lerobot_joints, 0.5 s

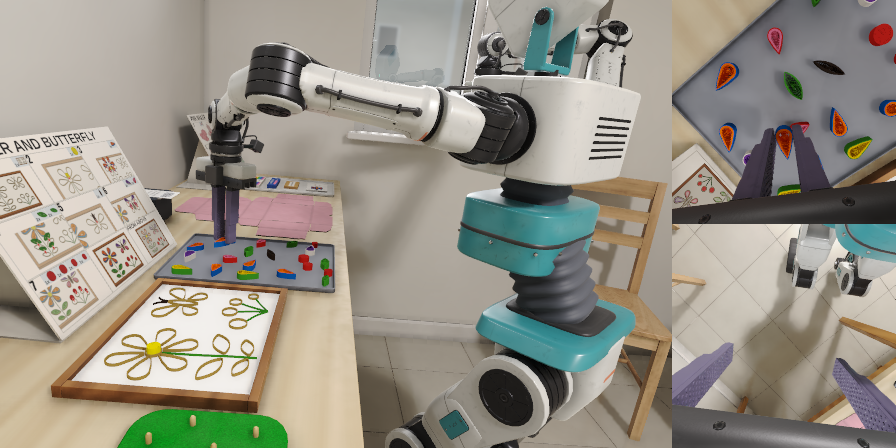R joints -16 138 44 123 -41 80 -125, 312 -203 273, 0 0 -100, 0 100 0, 128. L joints 108 60 -121 81 -79 76 -53, 502 433 58, 0 0 -100, -94 -34 0, 22. Torso joints 320. Base. Camera -318 856 370, 71 -65 -28, -65 -75 9
{"right_j1.pos": -15.8, "right_j2.pos": 137.8, "right_j3.pos": 44.5, "right_j4.pos": 123.4, "right_j5.pos": -41.4, "right_j6.pos": 79.6, "right_j7.pos": -125.3, "right_grip.pos": 100, "left_j1.pos": 107.5, "left_j2.pos": 59.9, "left_j3.pos": -121.2, "left_j4.pos": 80.8, "left_j5.pos": -78.5, "left_j6.pos": 75.6, "left_j7.pos": -52.8, "left_grip.pos": 17, "t1.pos": 320.1, "forward.pos": 0.0, "left.pos": 0.0, "turn_left.pos": 0.0}

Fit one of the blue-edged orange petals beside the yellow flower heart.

{"right_j1.pos": -15.8, "right_j2.pos": 137.9, "right_j3.pos": 44.5, "right_j4.pos": 123.5, "right_j5.pos": -41.4, "right_j6.pos": 79.6, "right_j7.pos": -125.2, "right_grip.pos": 100, "left_j1.pos": 115.3, "left_j2.pos": 83.0, "left_j3.pos": -120.9, "left_j4.pos": 92.8, "left_j5.pos": -87.4, "left_j6.pos": 84.0, "left_j7.pos": -50.4, "left_grip.pos": 15, "t1.pos": 320.1, "forward.pos": 0.0, "left.pos": 0.0, "turn_left.pos": 0.0}
